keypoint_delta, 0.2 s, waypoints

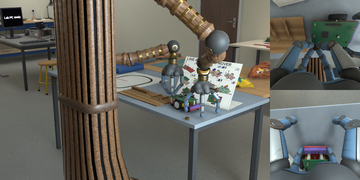R 389 661 1928, 0 100 0, -99 0 16, 158, tips 0 -89 179, 88 0 179, 0 88 179, -88 0 179. L 230 593 2084, 0 100 0, 99 0 -14, 18, tips 0 18 179, 18 0 178, 0 -19 179, -19 0 179. Base. Camera 1467, 0 27 96, 100 1 0

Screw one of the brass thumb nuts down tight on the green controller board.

R500500500496501501505501499t500501500i498500500m500497500r503500500 L500504500486500503515500499t500488493i484501491m501519489r518500489 B500500500
